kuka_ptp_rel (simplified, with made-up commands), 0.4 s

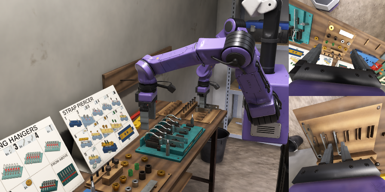R joints 156 31 -36 114 -8 -34 -10, 347 -514 48, 0 0 -100, 20 98 0, 26. L joints 163 29 14 103 -10 -82 44, 479 284 261, 0 0 -100, 0 100 0, 94. Torso joints 719. Base. Camera 177 1411 759, 26 -91 -32, -96 -26 -2

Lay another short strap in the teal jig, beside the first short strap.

R: PTP_REL {A1 -2.00, A2 1.03, A3 0.75, A4 -0.66, A5 -0.53, A6 1.60, A7 -0.31}
L: PTP_REL {A1 0.05, A2 0.03, A3 -0.02, A4 0.05, A5 -0.02, A6 0.01, A7 0.00}
